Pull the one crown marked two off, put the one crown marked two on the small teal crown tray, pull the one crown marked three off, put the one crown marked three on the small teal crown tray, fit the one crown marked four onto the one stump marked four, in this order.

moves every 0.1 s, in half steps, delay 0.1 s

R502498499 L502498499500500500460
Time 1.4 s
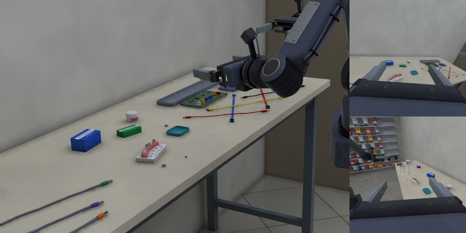C518 R575581716428507431431500573110e663517735 L521579596446507584583489554110e597516573

L496506509497500499460
L486520524495498496460
R503500501 L471536543492494493460
L459548559486492492460
L452554567483492489460
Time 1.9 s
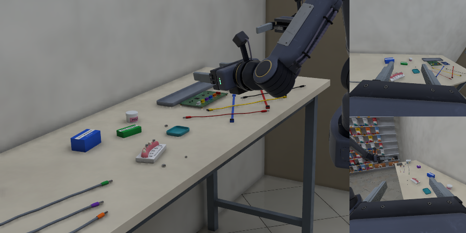C518 R575581716427507432431500573110e663517735 L516585603444513582581488557070e596517573

L450558571481490486460
L448560572480488484461
L449562574478488485500
L448560572477488483500
L446562573475488484500
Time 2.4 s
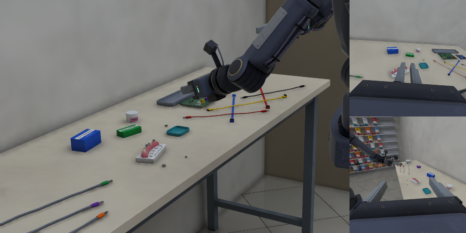C518 R575581716427507432431500573110e663517735 L502601622441535573574489566012e587520574

L447562574475488484500
L450560571477486483500
L450558571478486485500
L449560574478488485500
L450562571478490485500
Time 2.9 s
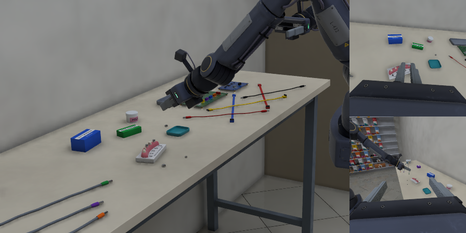C518 R575581716427507432431500573110e663517735 L487618642441558556565494575012e571526581

L449564569479490486500
L460566552483490489500
L477572533485490490500
L489564513489492492500
L496550505494496497500
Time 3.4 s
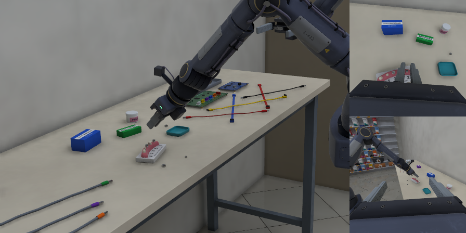C518 R575581716427507432431500573110e663517735 L477637656445573541558499581012e554537599

L499530498497498499500
hold
hold
hold
hold
hold
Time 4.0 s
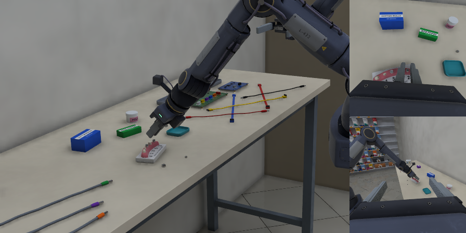C518 R575581716427507431431500573110e663517735 L477643657445574538557500582012e553539609

L504498498
hold
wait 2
L503504501
L503510501
L502512499
